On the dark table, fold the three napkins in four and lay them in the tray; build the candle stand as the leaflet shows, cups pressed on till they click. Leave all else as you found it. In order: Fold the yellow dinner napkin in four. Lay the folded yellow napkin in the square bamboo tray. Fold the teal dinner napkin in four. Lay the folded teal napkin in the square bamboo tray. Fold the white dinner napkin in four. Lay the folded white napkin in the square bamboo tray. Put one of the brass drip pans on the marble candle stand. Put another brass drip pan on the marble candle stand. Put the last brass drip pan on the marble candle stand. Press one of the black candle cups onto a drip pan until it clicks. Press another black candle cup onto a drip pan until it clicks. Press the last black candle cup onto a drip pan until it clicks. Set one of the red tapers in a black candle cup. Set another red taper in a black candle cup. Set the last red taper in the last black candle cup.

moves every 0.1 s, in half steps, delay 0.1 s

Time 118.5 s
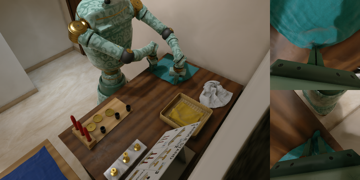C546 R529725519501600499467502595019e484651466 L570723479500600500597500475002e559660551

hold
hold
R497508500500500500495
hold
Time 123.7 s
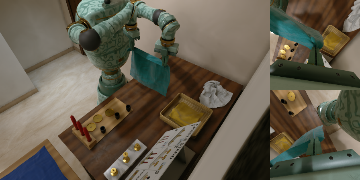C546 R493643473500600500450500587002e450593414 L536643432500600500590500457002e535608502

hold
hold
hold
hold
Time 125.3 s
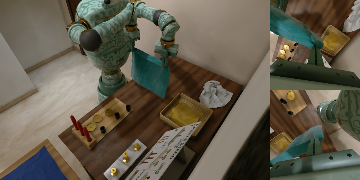C546 R493645473500600500450500587002e451594414 L536645432501600500590499457002e536609502

R519540524 L520540522
R523540528 L524540527
R526540528500500500500 L526540528
R526540528 L526538528
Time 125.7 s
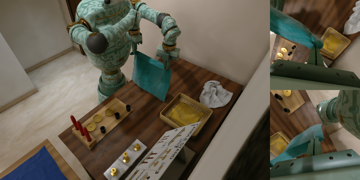C546 R497654477500600500450500587002e458599417 L540654436500600500590500457002e544616507

R523538528 L526538528
R524538529 L526538528
R524538529e534536523 L526538528
R524538529e533538524 L526538528
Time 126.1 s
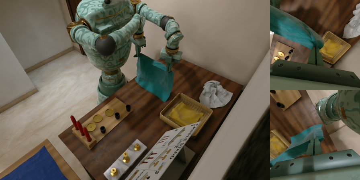C546 R503662483500600500450500587002e465605421 L546662442500600500590500457002e551623513

R525538531 L526538528e520538528
R525536531 L524536529
R525536531 L527536530
R527536530 L527534530
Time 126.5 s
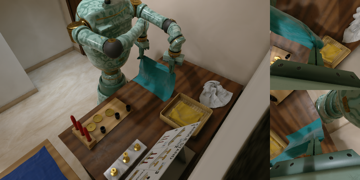C546 R508671489500600500450500586002e472613427 L551671449500600500590500457002e556631520

R525536531 L527536530
R527534532 L528536531
R527534532 L528536531
R527534532 L528534531
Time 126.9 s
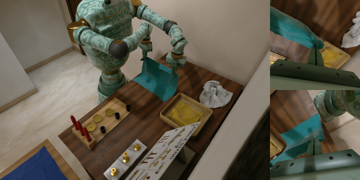C546 R514679496500600500450500586002e478618434 L557679455500600500590500457002e559637526

R527534532 L527532530
R525530531e517532533 L524528529
R519522524 L519520524
R511512515 L513512515
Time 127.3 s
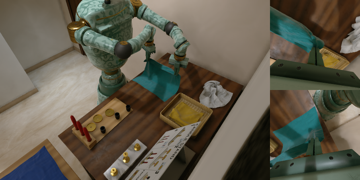C546 R520686502500600499450501586002e483625441 L563686461500600500590500457002e562642533

R504506507 L504506504
R500502503501500501500
hold
hold
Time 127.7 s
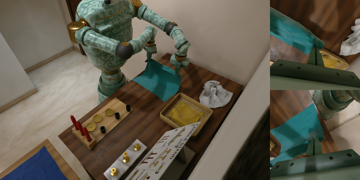C546 R522688504500600500450500586002e484627443 L565688463500600500590500457002e562643535

hold
hold
R496504498 L496504498
R493512498 L492512497
R486524497 L485524492
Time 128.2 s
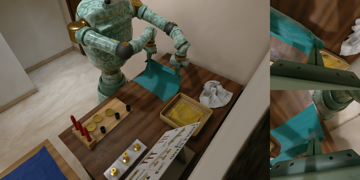C546 R522689504500600500450500586002e484627443 L564689463500600500590500457002e562643535

R482532492 L478534488
R479538489 L474538483
R476540489 L474538483
R475538488 L473538482
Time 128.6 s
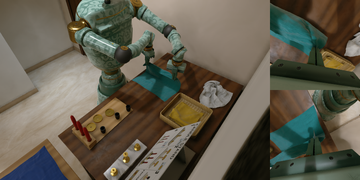C546 R518696502500600500450500586002e482631441 L560696460500600500590500457002e559647533

R475536482 L473536479
R475536482500502500500 L473534476
R475536482 L471536477
R474536480 L471536477
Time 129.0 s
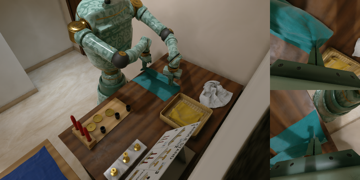C546 R513705498500600500450500587002e478637437 L554704455500600500590500457002e554651529

R474534480e474530480 L473534476
R474536480 L473534476
R474536480 L471536477
R475536482 L473536479500498500500
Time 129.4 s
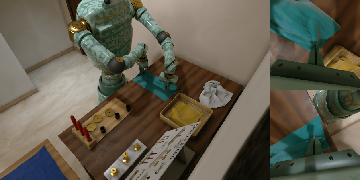C546 R507713494500600500450500587002e472643433 L548712450500600500590500457002e548654524

R477536483 L474536478500494500500
R478536485 L475536479499490499500
R479534486 L477534483499488499500
R485526489 L484524488499490499500
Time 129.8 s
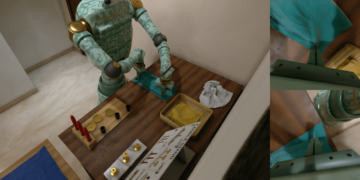C546 R503721490500600500450500587002e467648430 L542721446500600500593500462002e541656518

R490516492 L489516491500494500500
L496508496
hold
R499500501
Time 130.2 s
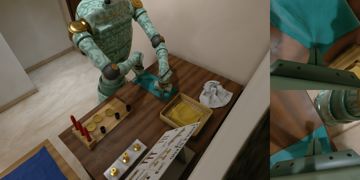C546 R501724489500600500450500587002e464650429 L540724444500600500594500466002e537657515

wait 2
L501500501
R499502499500500500518 L504502504500500500516
L503502506
hold
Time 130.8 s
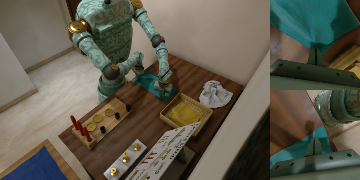C546 R501724489500600500450500587004e464650429 L541724444500600500594500466016e538657516

R497500500
R497500500500500500518 L500500500500500500514
R497500503 L501500499
R497498506 L503496497
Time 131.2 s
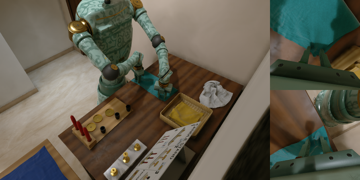C546 R500724488500600500450500587038e464651429 L541724445500600500594500466032e538657516

R496490504 L501488499
R497482503 L500484500
L500488500
hold
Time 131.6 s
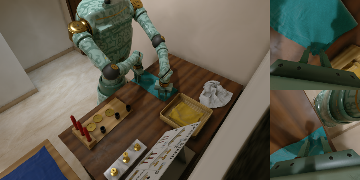C546 R500722489500600500450500587038e464650428 L541722444500600500594500466032e538656516

hold
R499490496 L505494506
R500478492 L513486515500500500503
R503464486 L520478528
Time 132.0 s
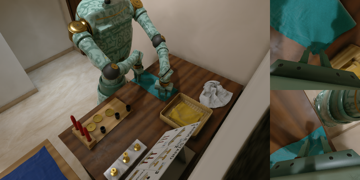C546 R500721489500600500450500587038e465649428 L542722445500600500594500466032e539656516

R507458480500498500500 L525472539500500500504
R510472478500492500500 L526472546
R512490478500486500500 L523476549
R517498477500482500500 L519484550500506500500
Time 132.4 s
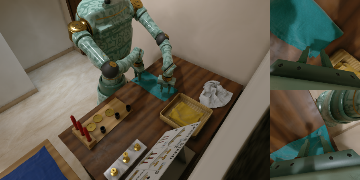C546 R501714485500600500448500585038e464643425 L547716452500600500594500466037e547657525

R519500477500480500500 L517492552500514500500
R519500477499480499500 L516498559501522501500
R519500477499480499500 L511500563501528501500
R524500476500480500500 L504500567500532500500
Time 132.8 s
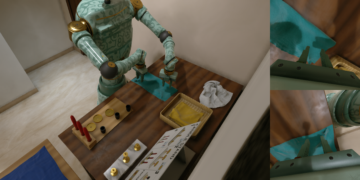C546 R505714480500600500436500577038e463643423 L551714464500600500590500457037e554659537

R528500474500482500500 L496498564500532500500
R531502472499488499500 L485500557501530501500
R534506469 L477502548503524500500
R537510466 L468510540503514500500
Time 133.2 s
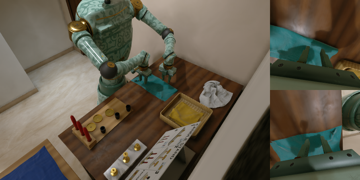C546 R511714474500600500427500568038e462643423 L550714477500600499578499437037e559660550

R536512465 L464516535
R527512473499500499500 L470516527e493518522
R518508484 L481510518500500500500
R509502492 L491504508
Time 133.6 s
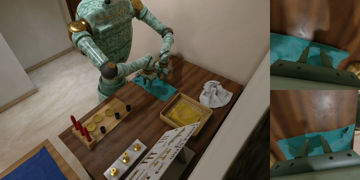C546 R519717467500600499427500568038e463644424 L544717485500600500573500432037e559663556

L497500503
hold
hold
R501502501 L499502501
R503506503 L496506504
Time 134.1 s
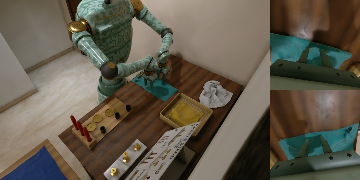C546 R520717466501600499427501568038e463644424 L543717486500600500573500432037e559664557

R504512504 L493512507
R504518504 L492516510
R504520504 L494520508
R501522504 L496522504
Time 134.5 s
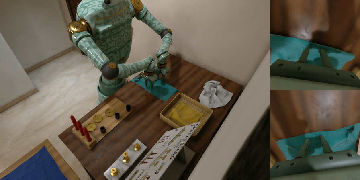C546 R521720466501600499427501568038e464646426 L541720487500600500573500432037e558665558

R500522503 L497522503
R499520501 L499520501
R500514500 L499514501
R500508500 L499510501
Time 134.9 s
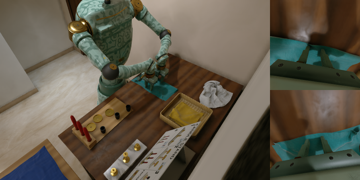C546 R521725467501600499427501568038e464649428 L541725488500600500573500432037e556667559

hold
hold
hold
R500506500500500500495 L501508501500500500496
hold
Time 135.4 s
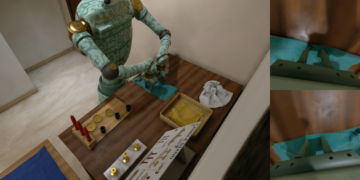C546 R521725467501600499427501568038e464649428 L541725488500600500573500432037e556667559

hold
hold
R499506499500500500496 L501506501500500500496
hold
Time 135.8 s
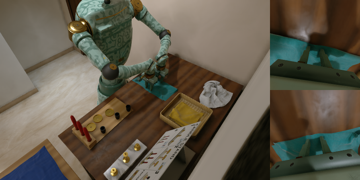C546 R521725467501600499427501568033e464649428 L541725488500600500573500432033e556668559

R499506499500500500495 L501506501500500500495
hold
R500506500500500500495 L501506501500500500495
hold
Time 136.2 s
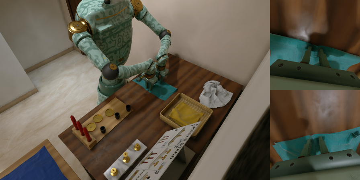C546 R521725467501600499427501568025e464649428 L541725488500600500573500432025e556668559

R499506499500500500495 L501506501500500500495
hold
hold
R499506499500500500496 L501506501501500499495
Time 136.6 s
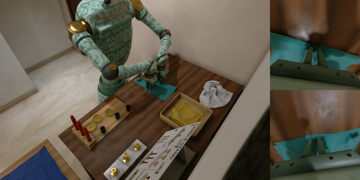C546 R521725467501600499427501568016e464649428 L541725488500600500573500432016e556668559

hold
hold
hold
R500508500500500500496 L501508501499500499497
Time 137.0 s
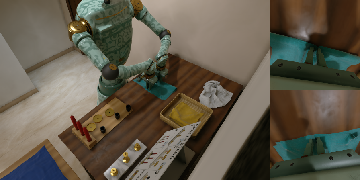C546 R521725467501600499427502568012e464649428 L541725488500600501573500432012e556667559

L501508501499500499505
hold
L503508500
R499506499501500501495 L503508500500500500490
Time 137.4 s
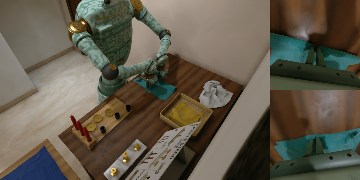C546 R521725467502600499427502568008e464649428 L541725488501600500573500432009e556668559

hold
hold
hold
R499508499499500501500
hold
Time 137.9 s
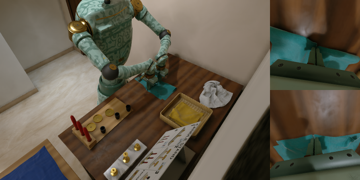C546 R521725467501600500427501568002e464649428 L541725488501600500573499432002e556668559

hold
R499502499 L501502501
R499496499 L501496501
R499484499 L501484501
R499470501 L499472501
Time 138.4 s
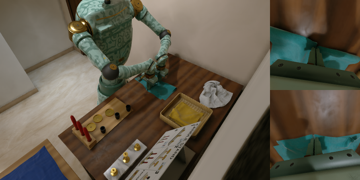C546 R521725467501600499427501568002e464649428 L541725488500600500573500432002e556667559

R499466501 L499466501
R500468500 L500468500
R500474500 L499476499
R500484500 L497486500
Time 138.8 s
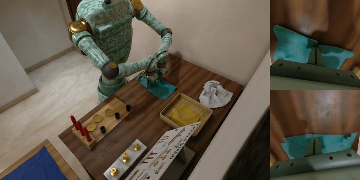C546 R521718467501600499427501568002e464645426 L541718488501600500573499432002e559664558

R500492500 L500492500
hold
hold
hold
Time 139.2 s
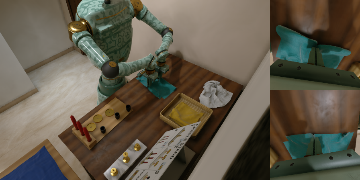C546 R521716467501600499427501568002e465644425 L541716488501600500573500432002e559663558

hold
R499516501 L497516500
R499532501 L497532500
R500536500 L497536500
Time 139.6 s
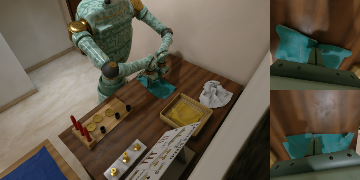C546 R521719467500600499427501568002e465644426 L541719488500600500573500432002e559664558

R500532500500500500520 L497532500500500500520
R500520500 L499520499
R499508501500500497538 L500508500500500500538
hold
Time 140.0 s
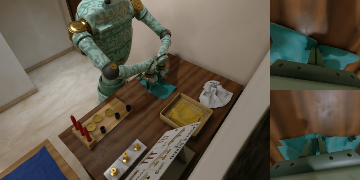C546 R521724467500600499427501568036e464649428 L540724487500600500573500432002e556667558

R500494500500500500500 L499496501
R500482500 L499484501
R499472501 L500474500499500501522
R491470508 L505474493
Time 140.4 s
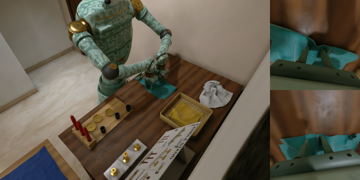C546 R521722467501600499427501568040e464648427 L540722487500600500573500432039e557666558

R485472516500500500494 L509476483
R475468529 L516472467
R468464540500504500500 L520468454500498500495e499486457
R468476542500514500500 L519474447500494500500e494490452
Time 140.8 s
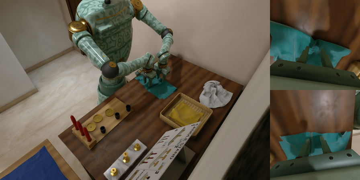C546 R517715472501600499427502568034e464644425 L543716482500600500573500432033e559663555

R470492544500524503500 L512484445500488500500
R473500541500528503500 L505492444500478500500
R476502539500530500500e508506512 L500498441499470499500
R478502539500530500500e509510513 L492502437499466499500
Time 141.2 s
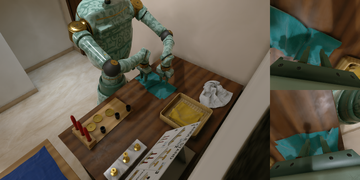C546 R511713481501600499440502580034e466642426 L546713470499600500581501442033e556661543

R483502537501530501500 L486502434499464499500
R489506532501528501500 L480504434499464499500
R492506529500526500500 L477506437499468499500
R495506521500520500500 L478506452499476499500
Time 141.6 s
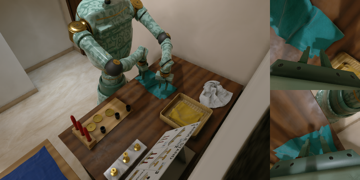C546 R508714488500600499459501591034e469643429 L543714456500600500594500465033e550659530

R499504514500512500500 L486504470499484499500
R501502507500506500500 L492502485
hold
hold
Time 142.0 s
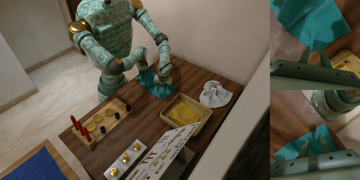C546 R508715491501600499467501594034e471644431 L540715450500600500597500474033e545658522

L499500501500500500500
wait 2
R497502500 L497504500
R496508501 L493508498
R493516504 L487514495
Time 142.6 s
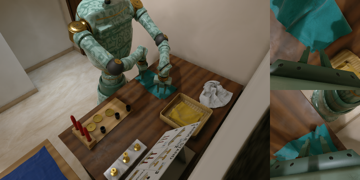C546 R507716491501600499467501594034e470644431 L539716450500600500597500474033e544658522

R491522505 L485520495
R493526504 L486524497
R496526504 L487526498
R497526503 L494526500
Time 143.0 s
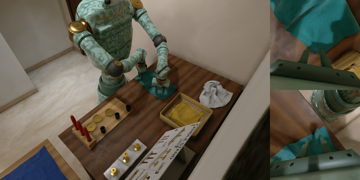C546 R506721491500600499467501594034e470647432 L537720449500600500597500474033e542660521

R500524500 L497524500
R500518500 L499518501
R499512501 L499512501
L499508501500500500497
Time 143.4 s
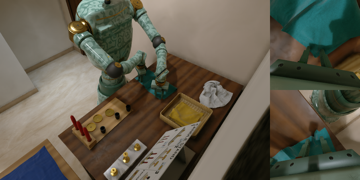C546 R506725491501600499467501594034e469651433 L536725448500600500597500474033e540661520

hold
L500508500501500501490
hold
L499508501500500503510
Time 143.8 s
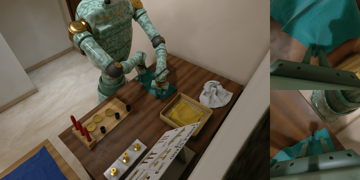C546 R506725491501600499467501594034e469651433 L536725448501600500597499474022e539661520

hold
hold
hold
R499506499500500500495 L500508503500500500495
hold
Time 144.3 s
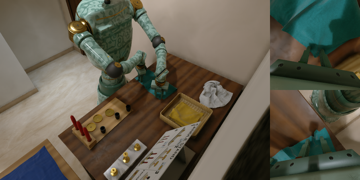C546 R506725491501600499467501594034e469651433 L536725448500600500597500474032e539661520

L500506503
hold
R500508500499500501495 L500506503501500501496
hold
